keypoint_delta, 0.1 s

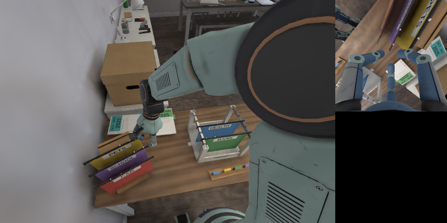R -83 531 295, -18 98 -9, -44 0 90, 33, tips 0 -25 147, 21 12 147, -21 12 146. Base. Camera 1538, 0 77 64, 100 0 0

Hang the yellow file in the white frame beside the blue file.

R449497492502500495494499501t500500500i500500500m500500500
